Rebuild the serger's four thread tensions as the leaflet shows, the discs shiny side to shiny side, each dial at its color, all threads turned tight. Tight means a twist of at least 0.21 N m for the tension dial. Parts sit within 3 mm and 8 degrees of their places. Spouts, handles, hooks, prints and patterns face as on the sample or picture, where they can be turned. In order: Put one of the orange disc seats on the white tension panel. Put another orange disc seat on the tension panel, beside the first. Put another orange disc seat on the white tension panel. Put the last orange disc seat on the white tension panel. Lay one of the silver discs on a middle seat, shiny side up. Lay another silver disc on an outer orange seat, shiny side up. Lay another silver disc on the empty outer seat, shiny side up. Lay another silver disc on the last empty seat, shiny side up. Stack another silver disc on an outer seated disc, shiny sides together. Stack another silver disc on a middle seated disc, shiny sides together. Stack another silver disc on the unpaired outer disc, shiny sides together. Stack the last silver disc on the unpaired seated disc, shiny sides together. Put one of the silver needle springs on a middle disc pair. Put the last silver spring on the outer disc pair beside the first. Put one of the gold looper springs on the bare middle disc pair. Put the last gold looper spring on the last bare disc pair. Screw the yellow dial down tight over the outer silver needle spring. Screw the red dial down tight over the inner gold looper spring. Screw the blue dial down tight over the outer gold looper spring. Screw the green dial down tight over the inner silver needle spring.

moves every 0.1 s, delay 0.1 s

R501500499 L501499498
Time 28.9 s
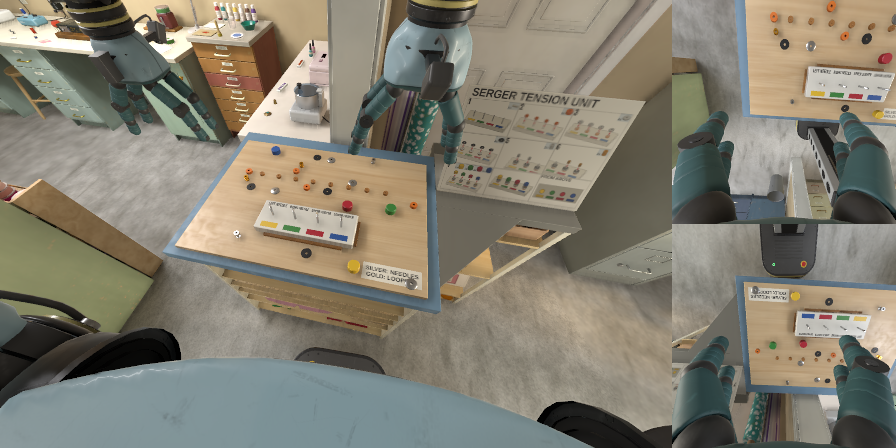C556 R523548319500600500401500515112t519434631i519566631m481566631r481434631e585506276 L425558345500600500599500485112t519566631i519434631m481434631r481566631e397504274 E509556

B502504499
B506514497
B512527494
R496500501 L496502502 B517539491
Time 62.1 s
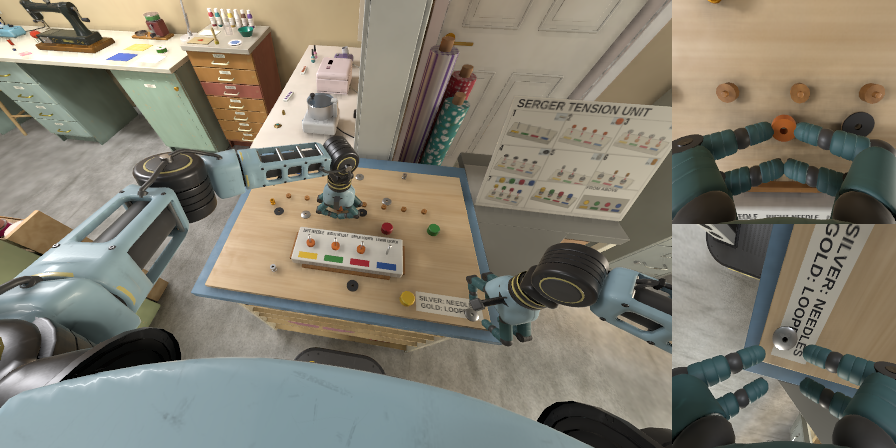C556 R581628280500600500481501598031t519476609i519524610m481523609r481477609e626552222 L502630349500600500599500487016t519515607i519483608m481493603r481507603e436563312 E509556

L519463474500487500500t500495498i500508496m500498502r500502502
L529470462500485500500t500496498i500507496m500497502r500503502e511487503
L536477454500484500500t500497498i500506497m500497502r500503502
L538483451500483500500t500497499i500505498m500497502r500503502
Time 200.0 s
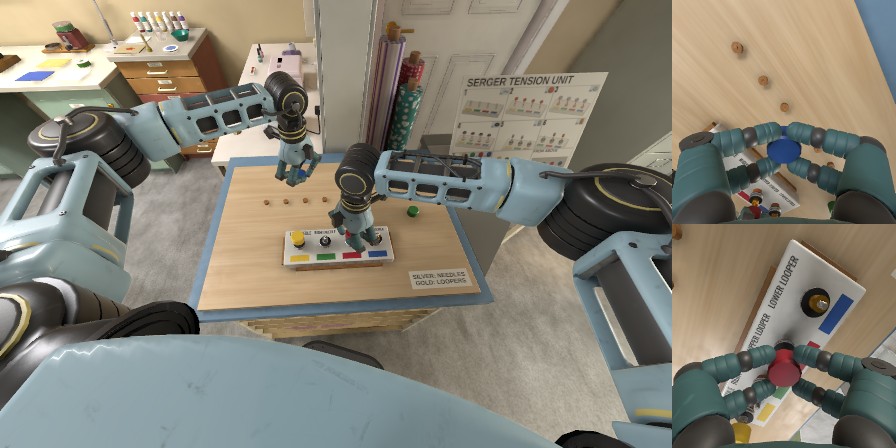C557 R509619321500600500559500419012t519486609i519514609m481514609r481486609e576551287 L475610361500600500556500583003t519510607i519490607m481489607r481510607e414551314 E515557

Rt500505500i500495500m500501500r500505500
R501501499t500502499i500497498m500497498r500503498
R501501499500504500500t500504495i500492493m500491493r500508493
R501501498500523500500t500506493i500489490m500486490r500512490
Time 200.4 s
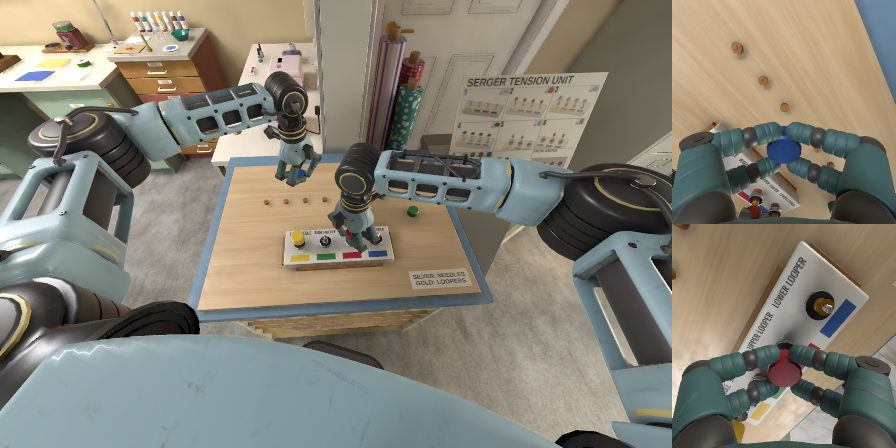C557 R509620321500600500559500420006t519489609i519511608m481512608r481488609e576551287 L476610361500600500556500583003t519510607i519490607m481489607r481510607e414551314 E515557

R501500498501545500500t500505495i500490492m500489492r500510492e500501500
R501499499501561500500i500492494m500490493
R500499499500567500500t500506496i500491493m500489492r500511492e500498500
R500499499500568500500t500507495i500489491m500487490r500513490
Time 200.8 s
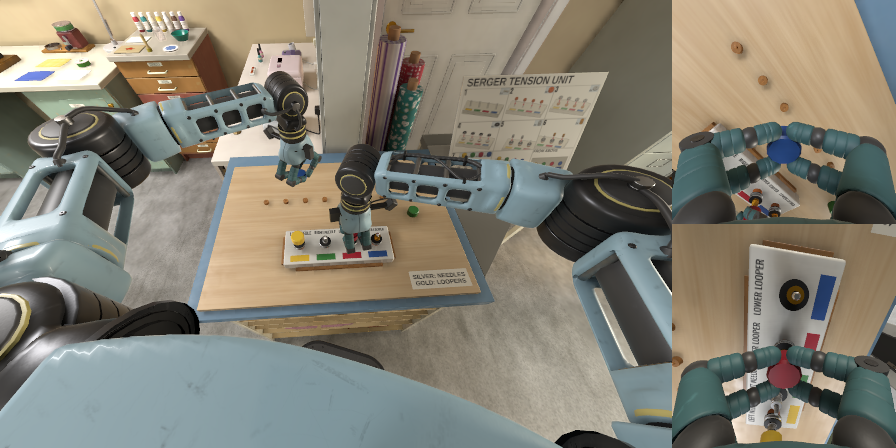C557 R509620320500600500501500400004t519490607i519510607m481512608r481489608e577551287 L475610361500600500556500583003t519510607i519490607m481489607r481510607e414551314 E515557

R500499499500568500500t500508494i500488490m500486489r500514489
R500499499500568500500
R500499499500568500500t500507494e499502500
R500499499500568500500
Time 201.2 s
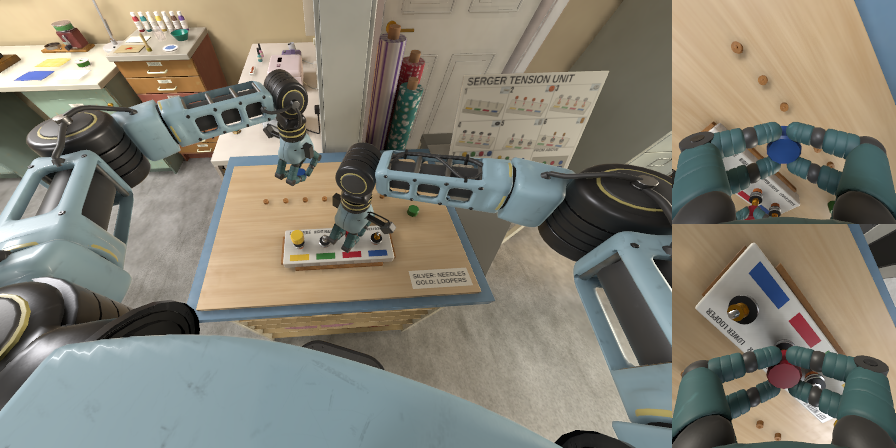C557 R509619320500600500427500432003t519491607i519509607m481512608r481489608e577551287 L475609361500600500556500583003t519510607i519490607m481489607r481510607e414551314 E515557

R500499499500568500500e497500501
R500500499499568500500
R501500499499569500500
R501499499499569500500e500500500
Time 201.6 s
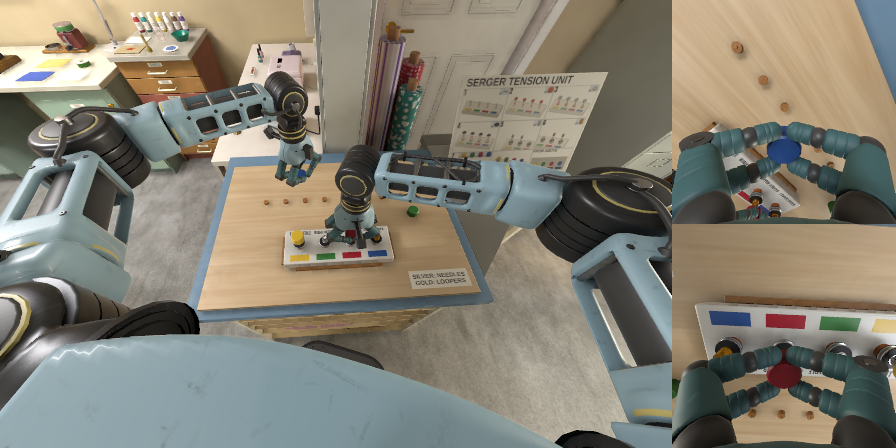C557 R509620321500600501400500509003t519491607i519509607m481512608r481489608e577552287 L475610361500600500556500583003t519510607i519490607m481489607r481510607e414551314 E515557

R501499499500568500500
R501499499500568500500
R501499499500568501500
R501499499500568501500e499504500
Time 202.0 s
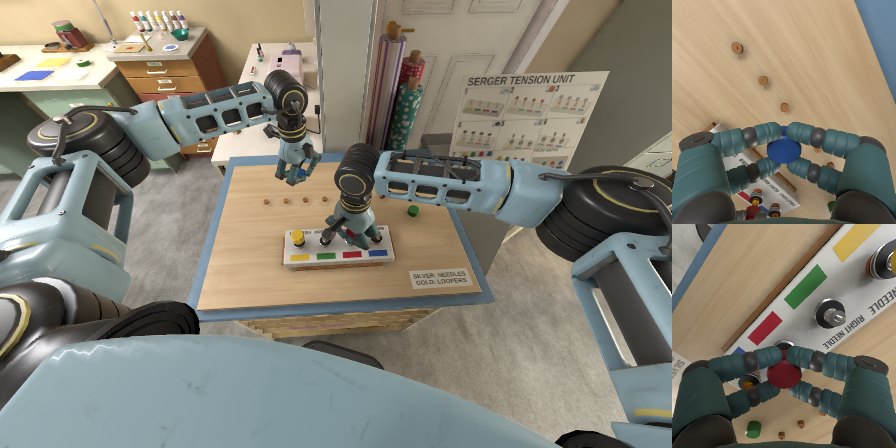C557 R509619320501600501439500580003t519491607i519509607m481512608r481489608e577552287 L476609361500600500556500583003t519510607i519490607m481489607r481510607e414551314 E515557

R501499499500568501500
R501499499500568501500e500500500
R501499499500568501500
R501499499500568501500
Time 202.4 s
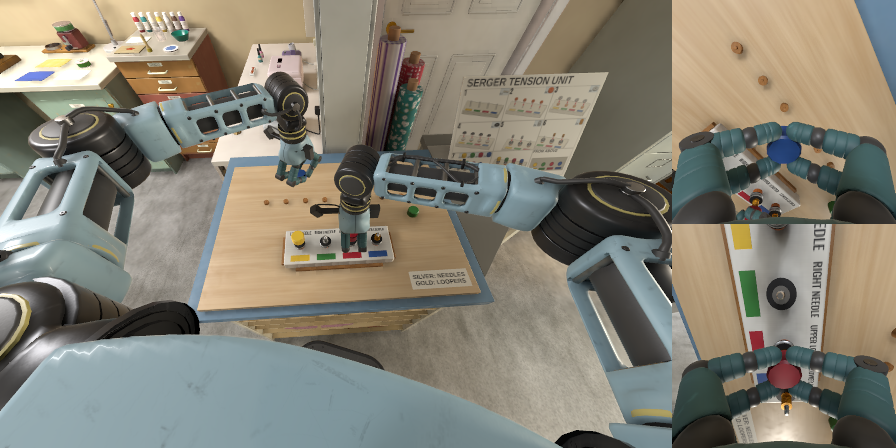C557 R509620320501600500518500598003t519491607i519509607m481512608r481489608e576553287 L475610361500600500556500583003t519510607i519490607m481489607r481510607e414551314 E515557

R501499499500568501500
R501499498501569501500e500503500
R501499498501569500500
R501499498501568500500
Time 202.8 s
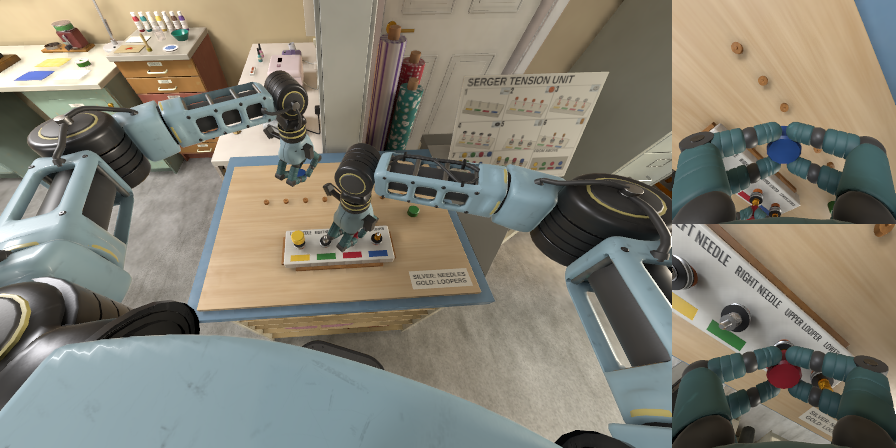C557 R509620320500600500585500552002t519491607i519509607m481511608r481489608e577554286 L476610360500600500556500583003t519510607i519490607m481489607r481510607e414551314 E515557

R501500498501564500500e499504500
R501500498501546501500t500503497i500493494m500490493r500509493
R501499498501525500500t500497500i500501499m500499498r500501498
Rt500492502i500508502m500506501r500494501
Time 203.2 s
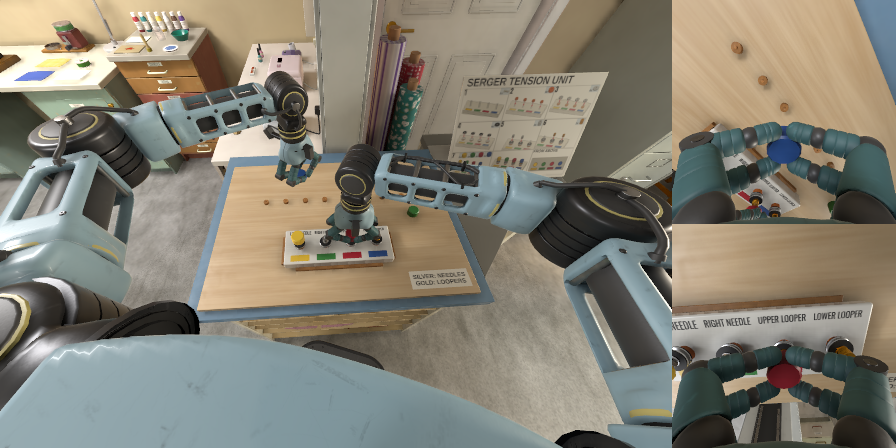C557 R509620320500600500600500494004t519490607i519510607m481511608r481488608e577556286 L475610360500600500556500583003t519510607i519490607m481489607r481510607e414551314 E515557

R500499498t500492502i500509502m500507501r500493501
Rt500493502i500509502m500507501r500493501 Lt500493494
Rt500497501i500505501m500503501r500497501
Ri500501500
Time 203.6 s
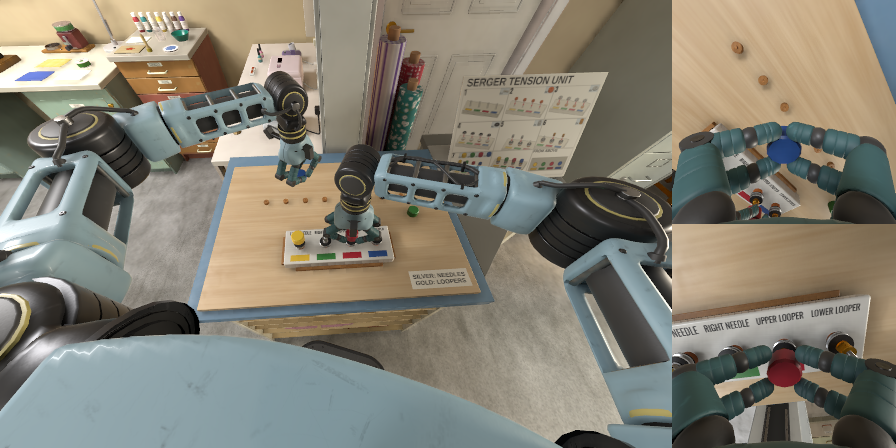C557 R509620320500600500600500493022t519481609i519519609m481519609r481481609e577556286 L475610361500600500556500583003t519510607i519490607m481489607r481510607e414551314 E515557

R501500499500496500500t500501500i500499500
R501500499500477500500
R501499499500455500500e501497500
R501499499500439500500
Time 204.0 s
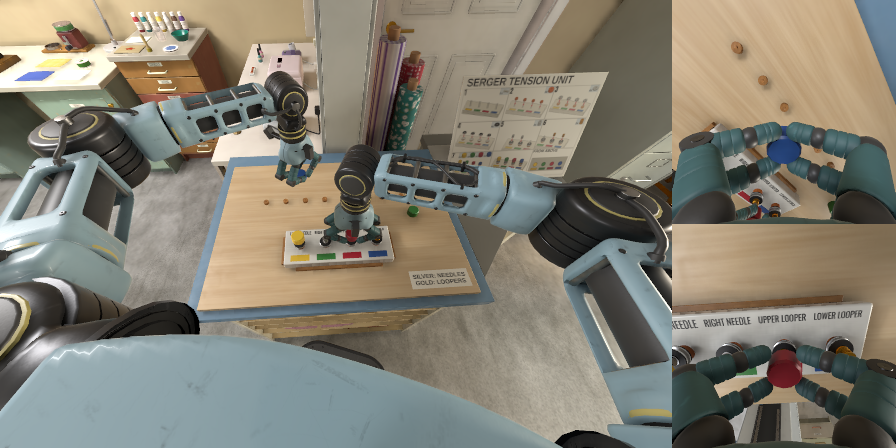C557 R509620320500600500597499526020t519482609i519518609m481519609r481481609e577555286 L475610361500600500556500583003t519510607i519490607m481489607r481510607e414551314 E515557

R501499499500434500500
R500499499500432501500e500497500
R500499499500432501500
R501499499500432500500
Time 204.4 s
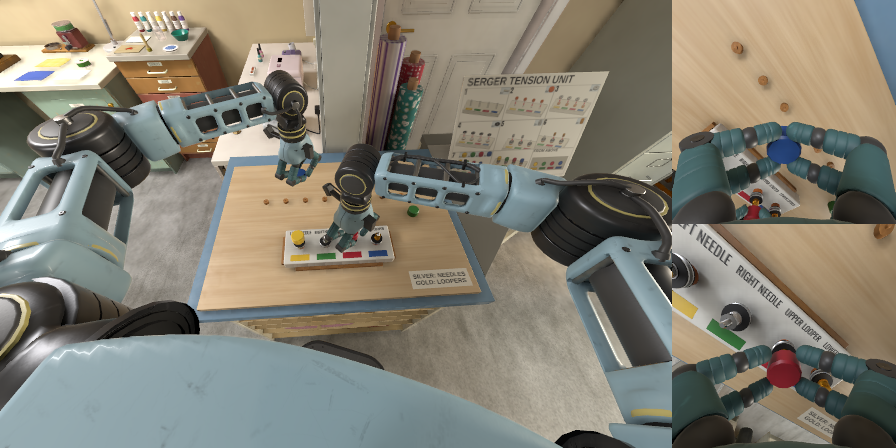C557 R509620321500600500555500583020t519482609i519518609m481519609r481481609e577554286 L475610361500600500556500583003t519510607i519490607m481489607r481510607e414551314 E515557

R501500498500432500500e498498501
R501499498500432500500
R500499499500432500500
R501499499500432500500e498498501
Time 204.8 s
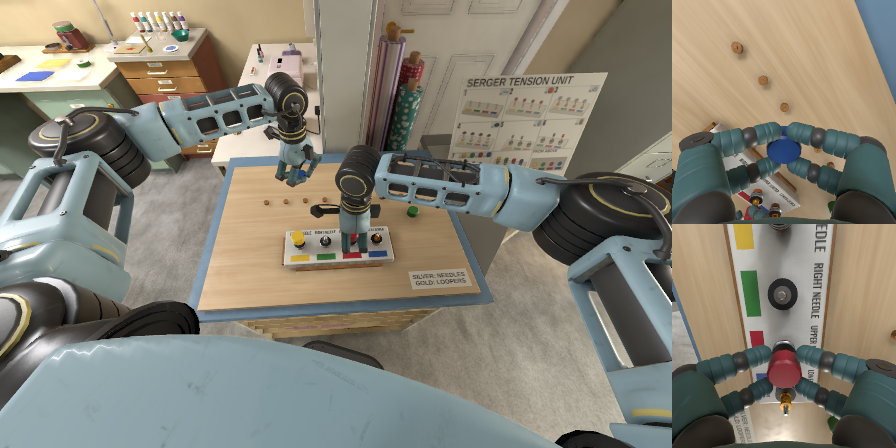C557 R509620320500600500476500597020t519482609i519518609m481519609r481481609e577554287 L475610361500600500556500583003t519510607i519490607m481489607r481510607e414551314 E515557

R501499499500432500500
R501499499500432500500
R500499499500432500500e500497500
R500500499500432500500
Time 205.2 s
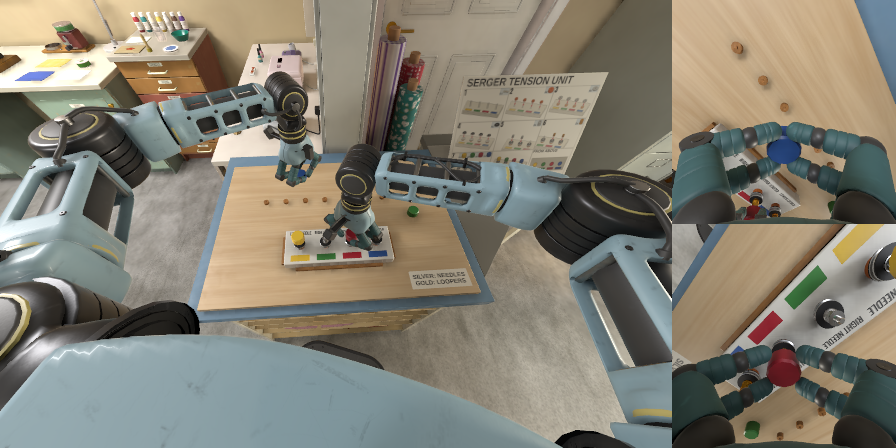C557 R509620321500600500412500547020t519482609i519518609m481519609r481481609e577553287 L475610361500600500556500583003t519510607i519490607m481489607r481510607e414551314 E515557

R500500498500432500500
R501499499500432500500e500497500
R501499499500432500500
R501499499501432500500
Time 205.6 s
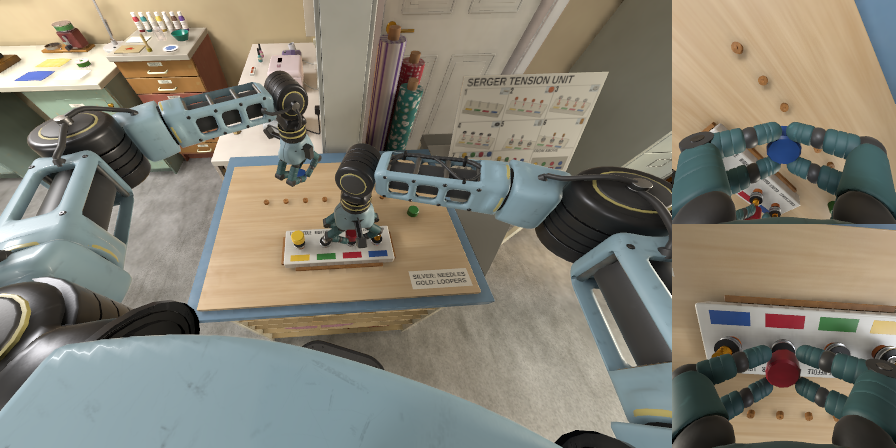C557 R509619321500600500406500467020t519482609i519518609m481519609r481481609e577552287 L475610361500600500556500583003t519510607i519490607m481489607r481510607e414551314 E515557

R501499498501432500500
R501499498500432500500e500498500
R501499499500432500500
R500499499500432500500
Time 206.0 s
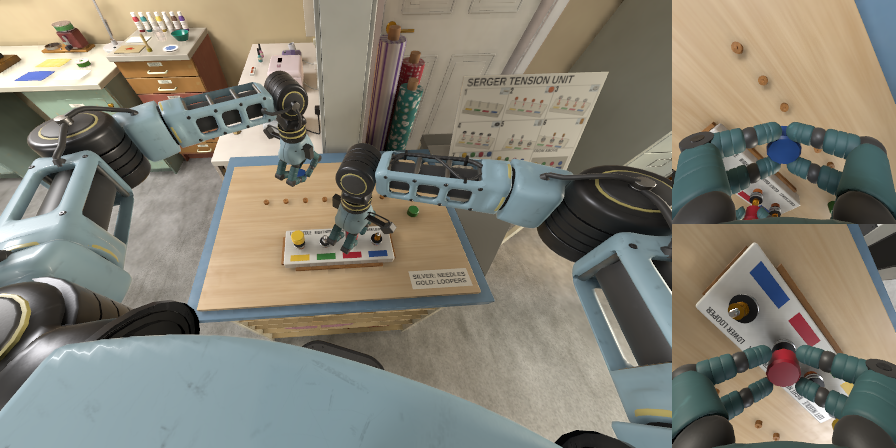C557 R509619320500600500461500408020t519482609i519518609m481519609r481481609e577551287 L475610361500600500556500583003t519510607i519490607m481489607r481510607e414551314 E515557

R500500499500432500500e499499500
R501500498501432500500
R501499498501436500500t500505500i500495500m500495500r500505500
R501499498501454500500
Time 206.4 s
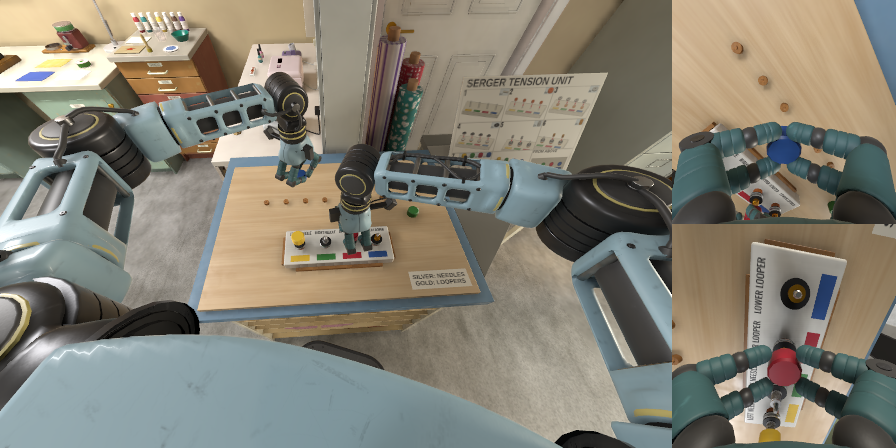C557 R509620320500600500549500413015t519484609i519516609m481516609r481484609e577552287 L475610361500600500556500583003t519510607i519490607m481489607r481510607e414552314 E515557

R501499499500475500500t500505500i500495500m500495500r500505500
R501500499t500500499i500495500m500495500r500505500
Rt500499500i500501500m500495500r500505500
R500501499t500502499i500498498m500497498r500503498
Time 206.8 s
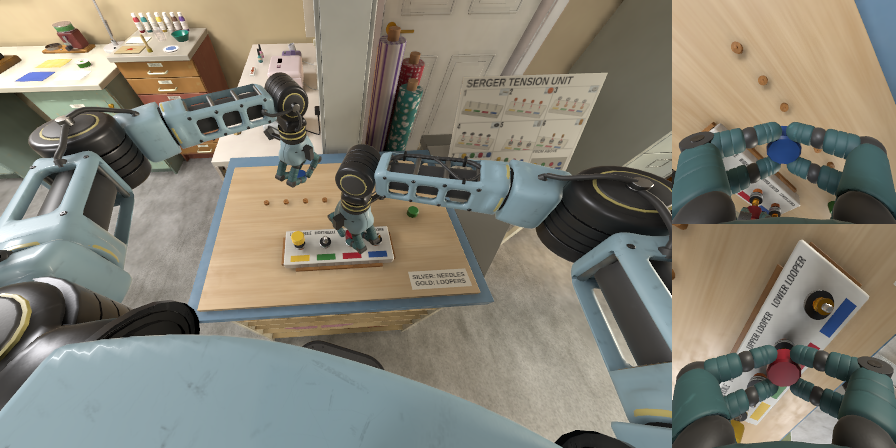C557 R509620320500600500560500420011t519486609i519513609m481512610r481488610e577552287 L475610361500600500556500583003t519510607i519490607m481489607r481510607e414552314 E515557

R500501499500504500500t500507496i500492494m500493494r500508493
R501501499500523500500t500509494i500488491m500490491r500511490e498499501
R501500499500545500500t500507496i500489493m500491493r500509493
R501499499501561500500
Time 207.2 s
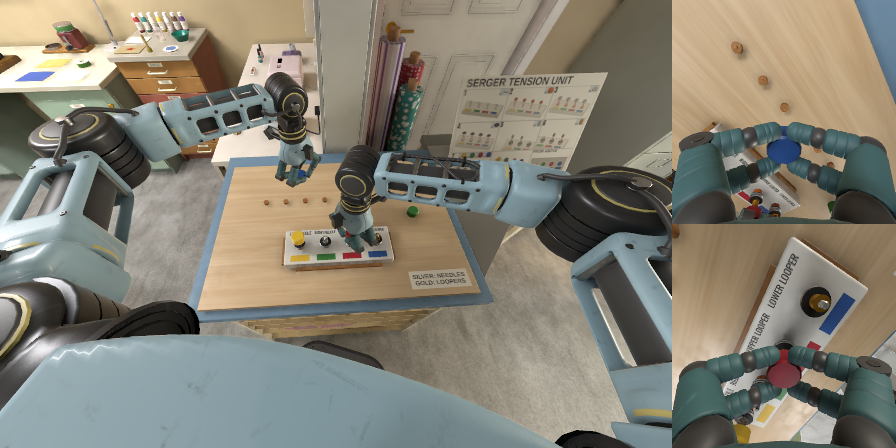C557 R509620320500600500531500405005t519489607i519511607m481510607r481490607e576551287 L475610361500600500556500583003t519510607i519490607m481489607r481510607e414551314 E515557

R501499499500567500500t500506496i500489493m500491493r500509494e500502500
R501499499500568500500t500507495i500488491m500489492r500510492
R501499499500568500500t500508494i500487490m500488490r500512491
R501499499500568500500e500499500
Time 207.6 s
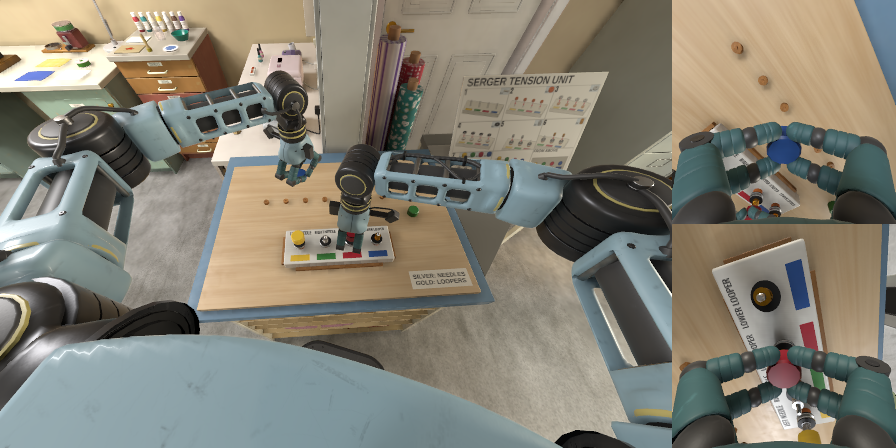C557 R509620320500600500460500408005t519489607i519511607m481510607r481490607e577552287 L475610361500600500556500583003t519510607i519490607m481489607r481510607e414551314 E515557

R501499499500568500500
R500499499500568500500
R500499498500568500500
R500499498500568501500e500501500
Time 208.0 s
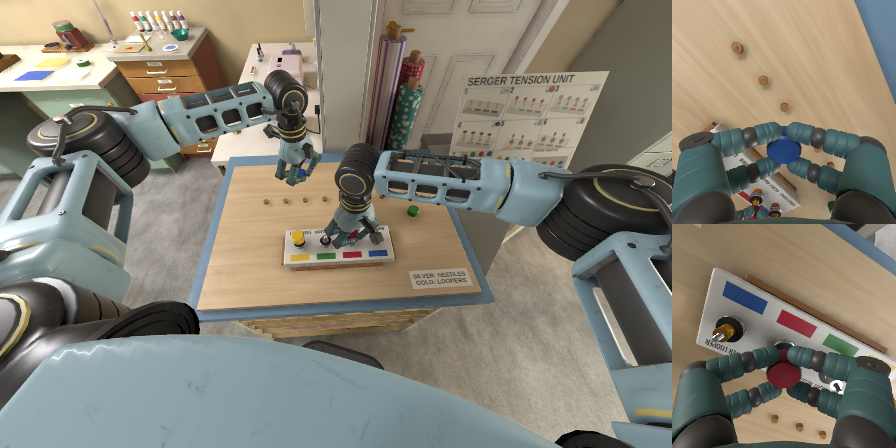C557 R509620320500600500403500478005t519489607i519511607m481510607r481491607e576552287 L475609361500600500556500583003t519510607i519490607m481489607r481510607e414551314 E515557

R500499498500569501500
R500499498501568500500
R500499498500568500500
R500499498500568500500e499503500
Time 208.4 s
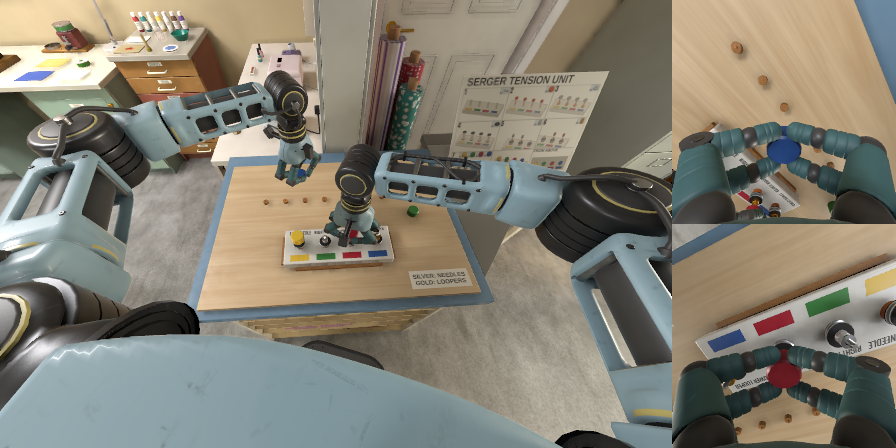C557 R509620320500600500412500548005t519489607i519511607m481510607r481490607e576552287 L475610360500600500556500583003t519510607i519490607m481489607r481510607e414551314 E515557

R500499499500568500500
R500499499500568500500
R500499499501568500500e500501500
R500499499501568500500
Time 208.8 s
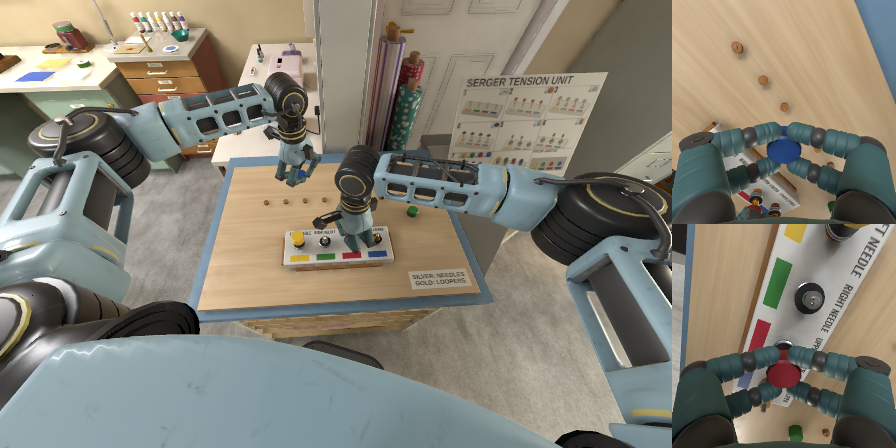C557 R509620320500600500477500597005t519489607i519511607m481510607r481491607e576554287 L475610361500600500556500583003t519510607i519490607m481489607r481510607e414551314 E515557

R500499499501568500500
R500499499500568500500e499503500
R500499499500569500500
R500499499500569500500
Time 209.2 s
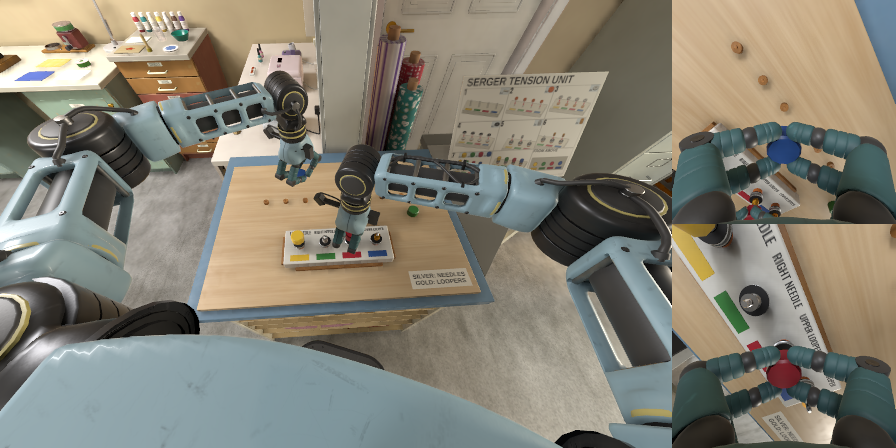C557 R509620321500600500565500576005t519489607i519511607m481510607r481491607e577555287 L475610361500600500556500583003t519510607i519490607m481489607r481510607e414551314 E515557

R501499499500568500500e500502500
R501499499500568500500
R501499499500564500500t500506496i500490493m500491493r500509494 Lt500493495r500487488
R501499499500546500500t500502499i500496498m500497498r500503498
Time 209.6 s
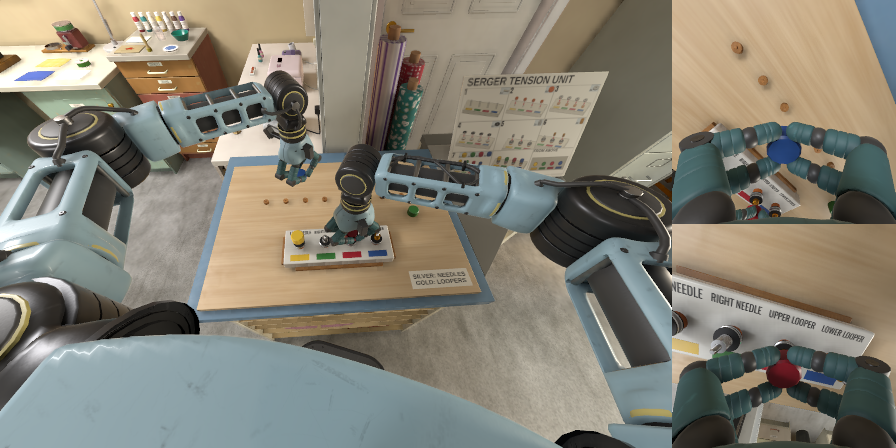C557 R509620321500600500599500515005t519489607i519511607m481510607r481490607e577555286 L475609361500600500556500583003t519510607i519490607m481489607r481510607e414551314 E515557

R501499499500525500500t500499500i500501500m500501500r500499500
Rt500497500i500503500m500503500r500497500
Rt500495500i500505500m500505500r500495500
Rt500494500i500506500m500506500r500494500
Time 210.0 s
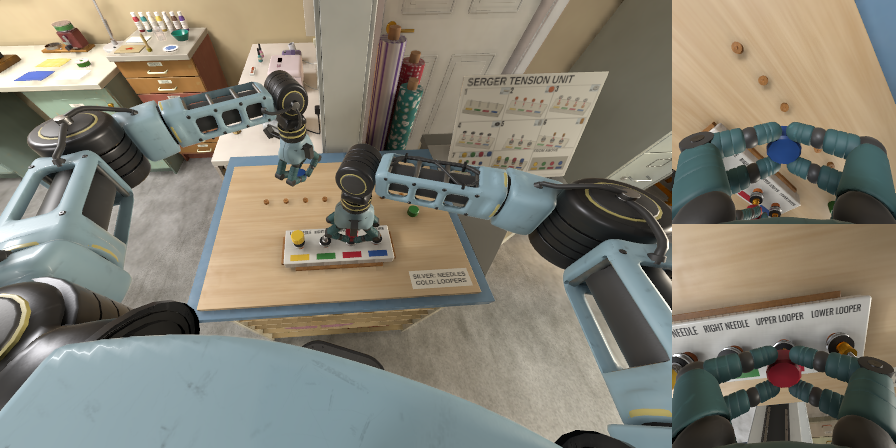C557 R509620321500600500600500493012t519486608i519514608m481513608r481487608e577556286 L475609361500600500556500583003t519510607i519490607m481489607r481510607e414551314 E515557

Rt500495501i500506501m500506501r500493501
Rt500498501i500503501
R500499498500496500500i500501501m500501501r500498501
R500499498500477500500e498496501
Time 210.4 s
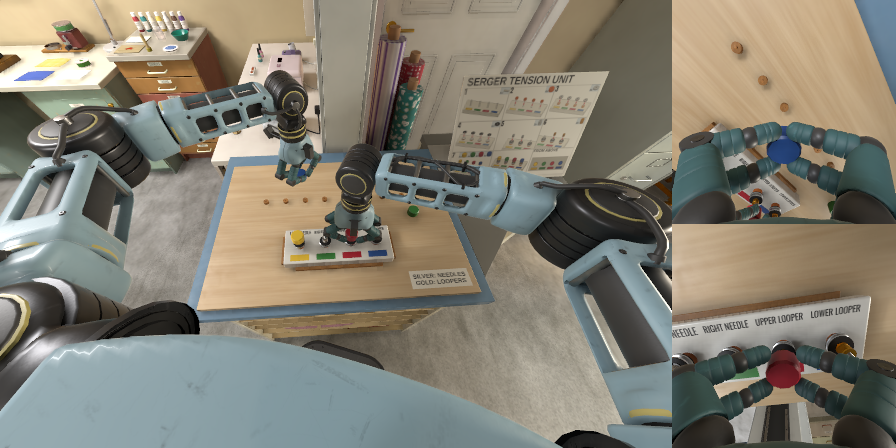C557 R509620321500600500600500494021t519482609i519518609m481518609r481481609e577556286 L475609361500600500556500583003t519510607i519490607m481489607r481510607e414551314 E515557

R500499498500455500500r500501500
R501500499501439500500
R501500499500434500500
R501499499500432500500e498497501
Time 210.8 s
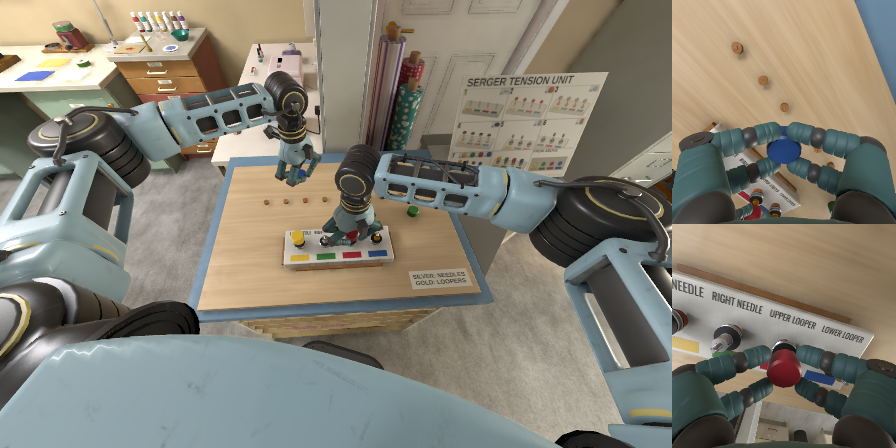C557 R509620321500600500584500554021t519482609i519518609m481518609r481482609e577555286 L475610361500600500556500583003t519510607i519490607m481489607r481510607e414551314 E515557

R501499498500432500500
R500499498500432500500
R501499498500432500500e501496500
R501499499500432500500
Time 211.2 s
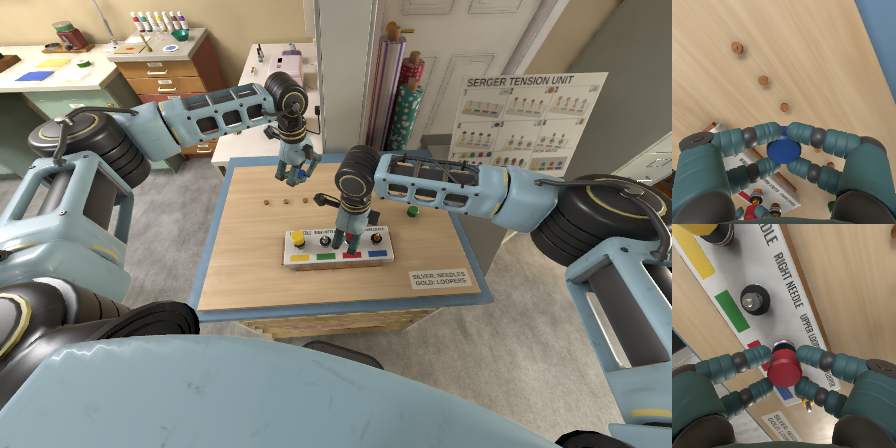C557 R509620320500600500517500599021t519482609i519518609m481518609r481482609e577554287 L475610361500600500556500583003t519510607i519490607m481489607r481510607e414551314 E515557

R501499499500432500500
R501500499500432500500e498497501
R500500499500432500500
R500499499500432500500
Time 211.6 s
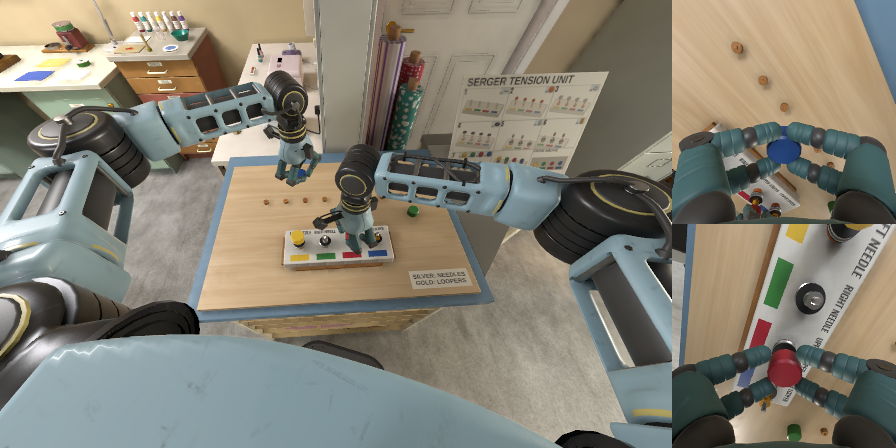C557 R509620320500600500438500579021t519482609i519518609m481518609r481482609e577553287 L475610361500600500556500583003t519510607i519490607m481489607r481510607e414551314 E515557

R500499499500432500500
R501499499500432500500e498498501
R501499499500432500500
R501499499500432500500
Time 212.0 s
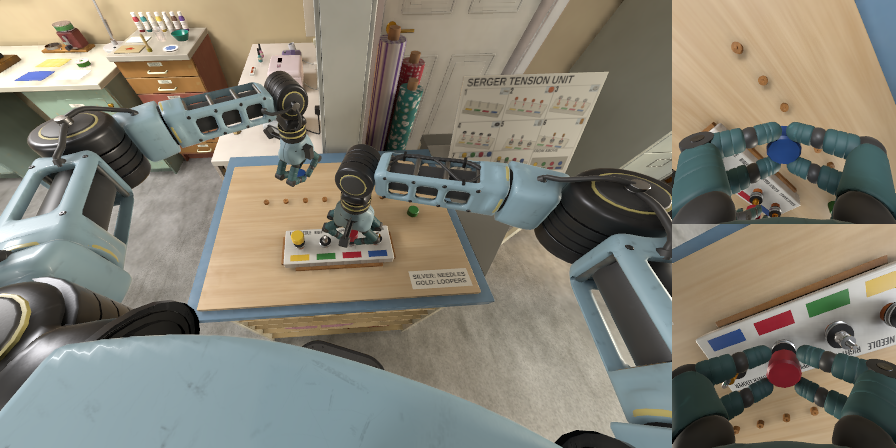C557 R509620321500600500400500507021t519482609i519518609m481518609r481482609e577552287 L475610361500600500556500583003t519510607i519490607m481489607r481510607e414551314 E515557

R501499498500432500500e500499500
R501499498500432500500
R501499499500432500500
R501499499500432500500e498496501
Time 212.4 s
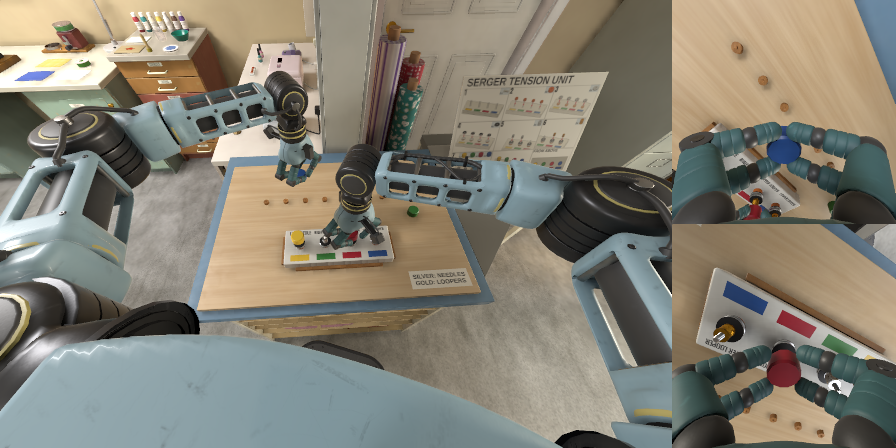C557 R509620320500600500435500424021t519482609i519518609m481518609r481482609e577552287 L475610361500600500556500583003t519510607i519490607m481489607r481510607e414551314 E515557

R500500499500432500500
R500499499501432500500
R500499498501432500500
R501499498501432500500e500499500
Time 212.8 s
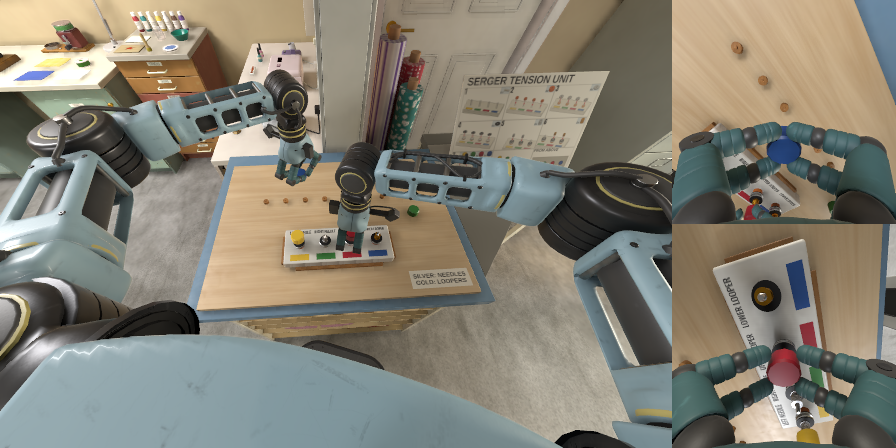C557 R509619321500600500502500400021t519482609i519518609m481518609r481482609e577551287 L475609361500600500556500583003t519510607i519490607m481489607r481510607e414551314 E515557

R501500498500436500500t500505500i500495500m500495500r500505500
R501500499500454500500
R501500499500475500500t500505500i500495500m500495500r500505500
Rt500501500i500495500m500495500r500505500
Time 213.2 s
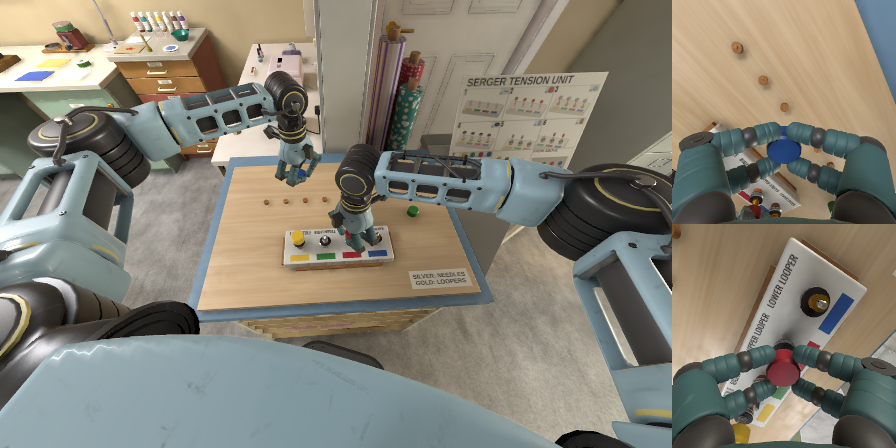C557 R509620320500600500559500419012t519486609i519514609m481514609r481486609e576551287 L475610361500600500556500583003t519510607i519490607m481489607r481510607e414551314 E515557

Rt500499500i500495500m500499500r500501500
R501500498t500502499i500497498m500497498r500503498
R500501499500504500500t500507496i500492493m500491493r500509493
R500501499500522500500t500510493i500487489m500486489r500515488
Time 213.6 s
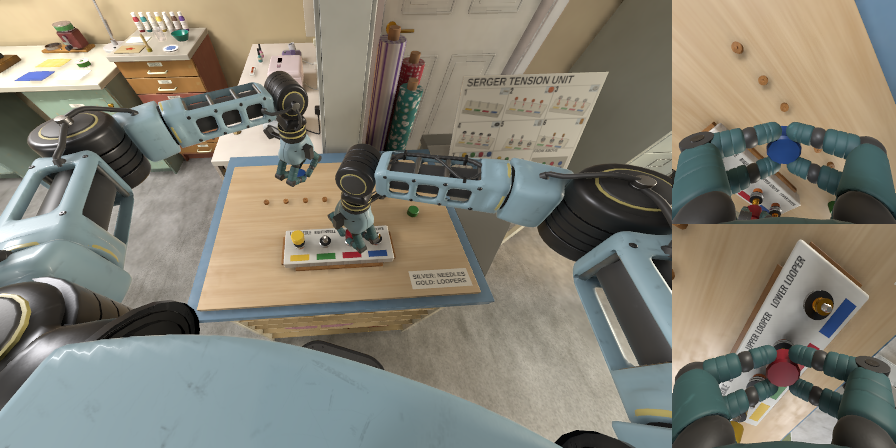C557 R509620320500600500558500418006t519489608i519511608m481510608r481489608e576551287 L475610361500600500556500583003t519510607i519490607m481489607r481510607e414551314 E515557

R500500499500543500500i500488490e499501500
R501499499500558500500t500505497i500492494m500492494r500508494
R501499499500564500500t500506496i500491493m500491493r500510493e500500500
R501499499500565500500i500489492m500489492r500511492
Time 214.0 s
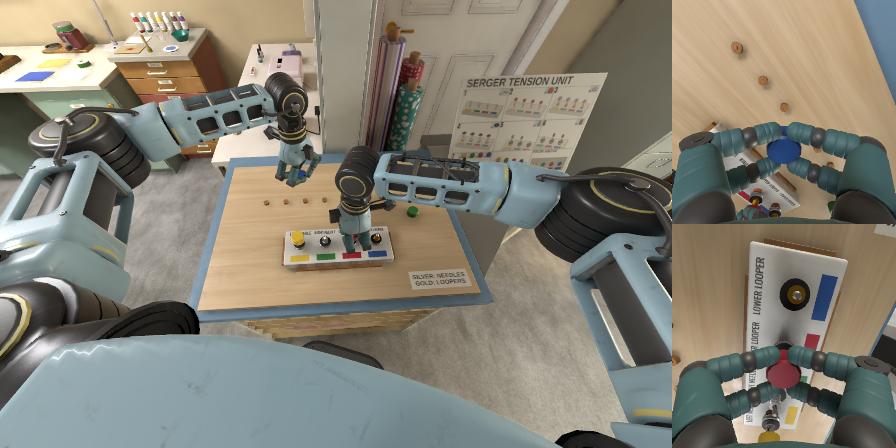C557 R509621320500600500503500400005t519489607i519510607m481510607r481489608e576552287 L475610361500600500556500583003t519510607i519490607m481489607r481510607e414552314 E515557

R501499499500565500500t500508494i500488490m500488490r500513490
R501499499500565500500e500499500
R501499499500565500500
R501499498500565500500
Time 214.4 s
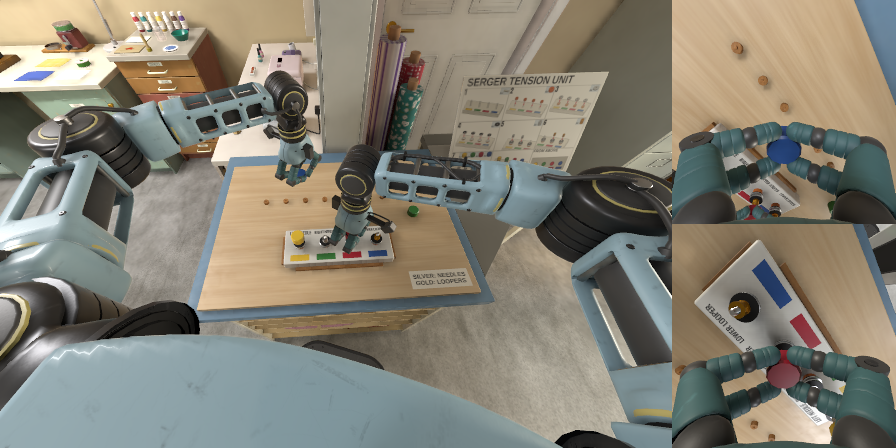C557 R509620321500600500431500428005t519490607i519510607m481510607r481490608e577552287 L475610361500600500556500583003t519510607i519490607m481489607r481510607e414551314 E515557

R501499498500565500500
R501499498500565500500e500500500
R501499498500565500500
R501499498500565500500 L501499498
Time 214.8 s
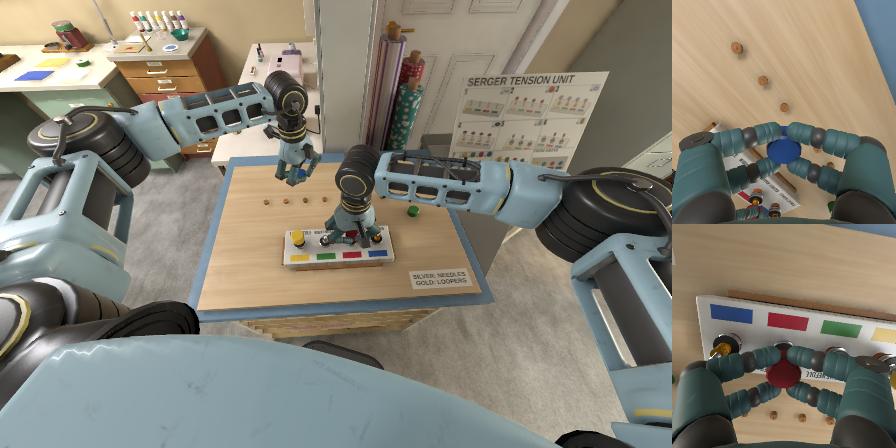C557 R509620320500600500400500498005t519490607i519510607m481510607r481490608e577552287 L476609360500600500556500583003t519510607i519490607m481489607r481510607e414551314 E515557

R501499498500565500500
R501499498500565500500
R501499498500566500500e499502500
R501499498500566501500
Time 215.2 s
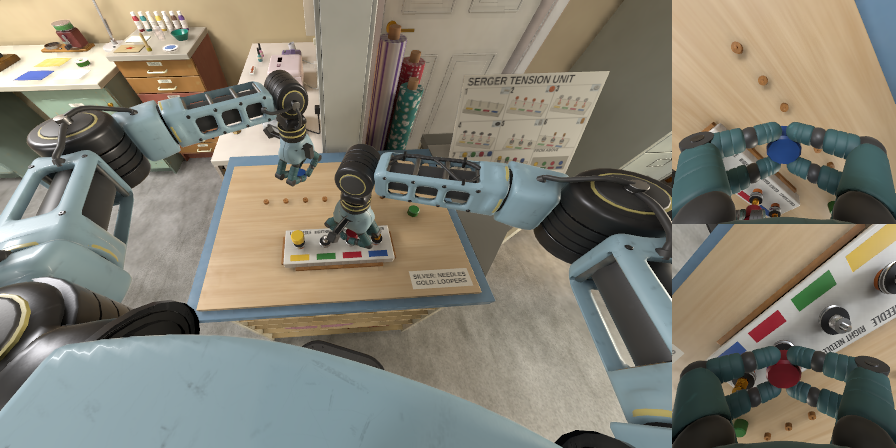C557 R509620320500600500429500570005t519490607i519510607m481510607r481490608e577553287 L476609360500600500556500583003t519510607i519490607m481489607r481510607e414551314 E515557

R501499498500565500500
R501499498500565500500e500501500
R501499499500565500500
R501499499501565500500
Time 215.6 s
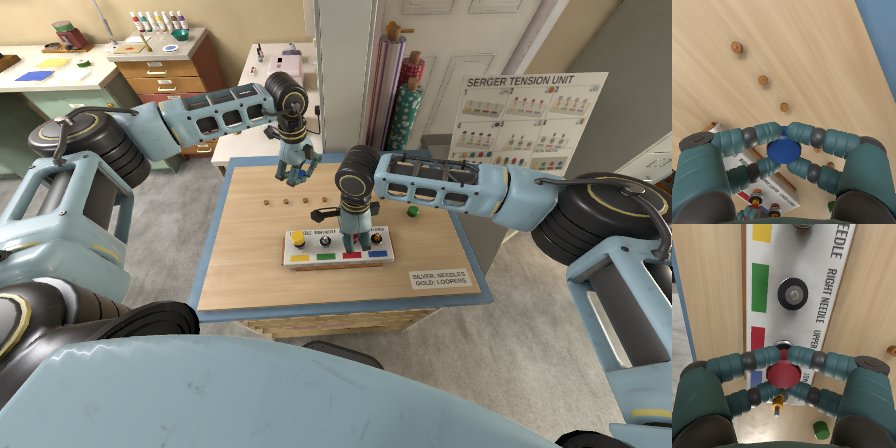C557 R509620320500600500501500600005t519490607i519510607m481510607r481490608e577553287 L476610360500600500556500583003t519510607i519490607m481489607r481510607e414551314 E515557

R500499499501565500500
R500499499501565500500t500506495i500490492m500490492r500511492e499502500
R500499499500564500500t500505497i500492495m500492495r500508495
R500499499500559501500
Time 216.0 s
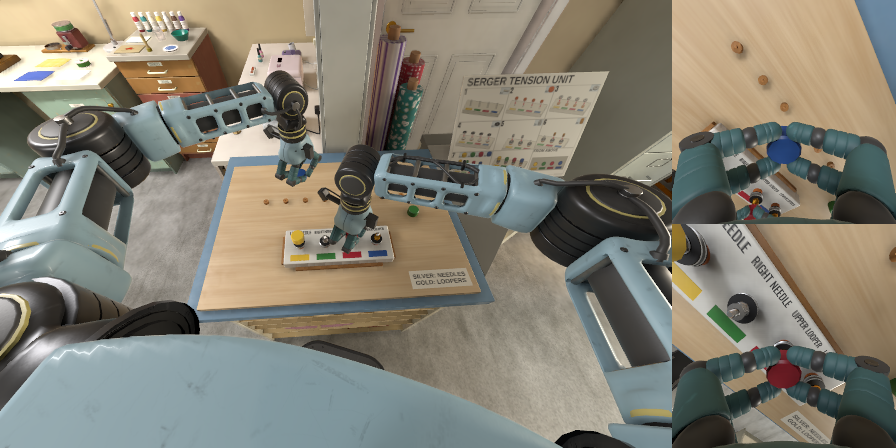C557 R509620321500600500571500570005t519489607i519510607m481510607r481490608e576555287 L475610361500600500556500583003t519510607i519490607m481489607r481510607e414551314 E515557

R500499499500552500500t500506496i500491493m500491493r500509493
R500499499501543500500t500507494i500489491m500489491r500511491e500501500
R500499499500534500500t500508493i500488490m500488490r500512490
R500499499500521500500t500508494
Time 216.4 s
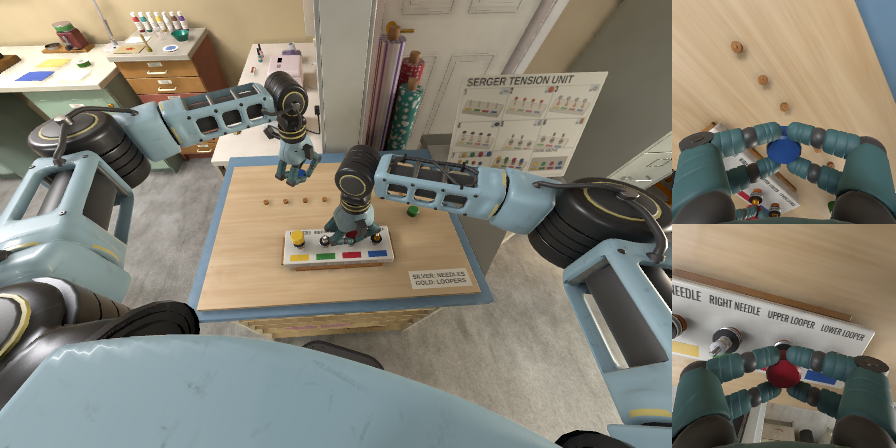C557 R509620320500600500598500522004t519490607i519510607m481510608r481490608e577555286 L475610361500600500556500583003t519510607i519490607m481489607r481510607e414551314 E515557

R501499499500511500500
hold
hold
hold
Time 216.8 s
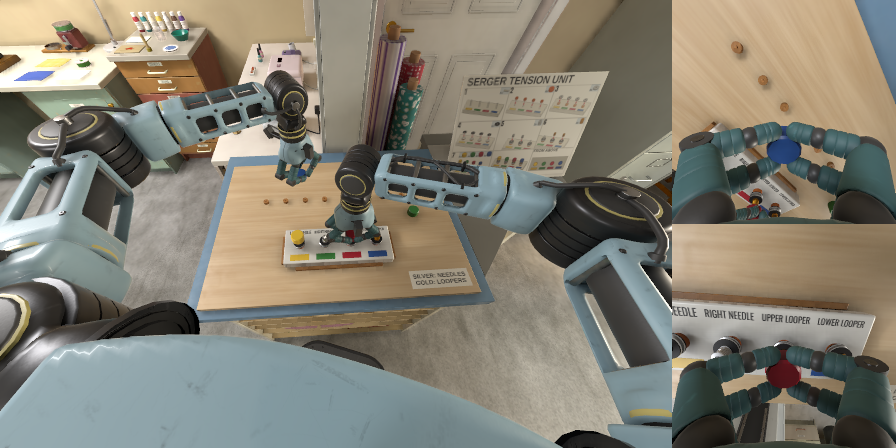C557 R509620320500600500599500514004t519490607i519510607m481510608r481490608e577556286 L476610361500600500556500583003t519510607i519490607m481489607r481510607e414551314 E515557

Rt500506496i500491493m500490493r500509493
R501498499t500502499i500497498m500497498r500503498
Rt500499500i500501500m500501500r500499500
R500497499t500497500i500503500m500503500r500497500
R500490499t500495500i500505500m500505500r500495500
R502480499500499500500t500490500i500511500m500511500r500489500 L502499498500499501500
